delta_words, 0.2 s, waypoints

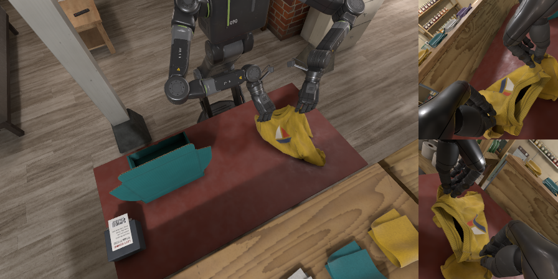R 217 816 561, 3 100 -4, 59 -5 -80, 0, tips 14 40 125, 22 49 125, 3 50 125, -13 47 121, -28 49 109. L 369 799 586, -1 100 -6, 26 6 96, 0, tips 14 -41 125, 21 -52 126, 4 -50 125, -13 -47 122, -28 -49 109. Base. Camera 932, -4 88 48, 100 5 0

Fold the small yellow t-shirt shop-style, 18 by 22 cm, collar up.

R left 7 up 23 near 9 tipnear 1 ccw 1 tipright 1t506536481i496479490m502490494l500501500 L left 3 up 15 away 7 tipnear 1 ccw 8t506464481i498521490m501508496r500499500l500499500 B500500500
